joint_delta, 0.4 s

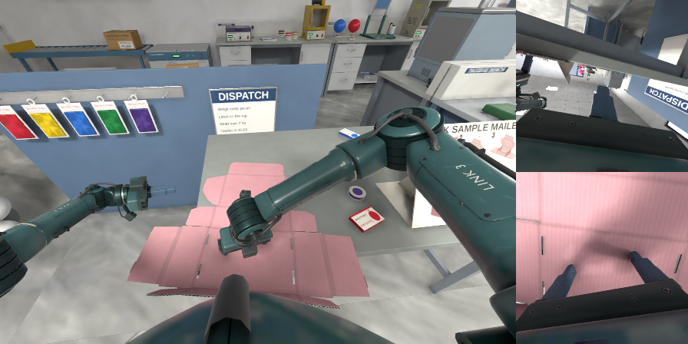R joints 89 13 -116 112 -117 67 -82, 369 -1 817, 25 5 -97, 18 -98 0, 99. L joints 55 37 -75 35 -16 74 -114, 585 234 837, 26 -95 -19, 96 26 0, 0. Torso joints 382. Base. Head -6 42. Camera 111 -10 1317, 74 -8 -67, -11 -99 0

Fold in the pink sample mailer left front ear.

R504474496483517520487501 L574555372628392493529500 B500500500
